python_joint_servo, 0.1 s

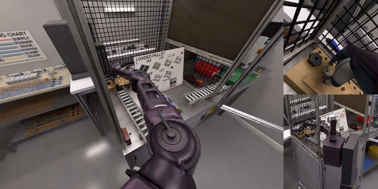R joints 76 52 -78 37 72 -43 18, 627 -524 54, 7 -4 -100, 89 -45 8, 20, tips 13 17 104, 13 62 106, 6 37 62, -8 33 56, -18 33 50. Torso joints 690. Base. Head -60 43. Camera 92 -76 516, 36 -63 -68, -87 -50 0
arm.servo_j([1.331, 0.903, -1.364, 0.649, 1.263, -0.754, 0.307])
arm.gripper.move(0.020)
arm.move_thumb(0.013, 0.017, 0.104)
arm.move_index(0.013, 0.062, 0.106)
arm.move_middle(0.006, 0.037, 0.062)
arm.move_ring(-0.008, 0.033, 0.056)
arm.move_little(-0.018, 0.033, 0.050)
torso.move(0.690)
base.move(0.000, 0.000, 0.000)
head.move(-1.050, 0.751)

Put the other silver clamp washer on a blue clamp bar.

arm.servo_j([1.327, 0.905, -1.365, 0.655, 1.259, -0.750, 0.314])
arm.move_thumb(0.013, 0.017, 0.105)
arm.move_middle(0.006, 0.037, 0.063)
